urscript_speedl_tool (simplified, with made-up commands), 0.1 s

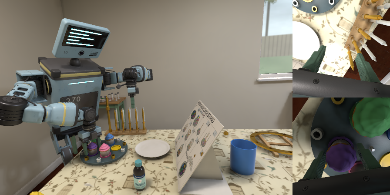R -326 428 790, 0 100 1, 66 0 75, 66. L -103 239 998, 0 100 0, -7 0 100, 66. Base. Camera 470, -1 19 98, 100 6 0

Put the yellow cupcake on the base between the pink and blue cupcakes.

right: speedl(in_tool([0.001, 0.000, -0.130, 0.00, 0.00, 0.00]), a=5)
right: rq_move(102)
left: speedl(in_tool([0.000, 0.000, 0.000, 0.00, 0.00, 0.00]), a=5)
left: rq_move(103)
set_base([0.000, 0.000, 0.00])
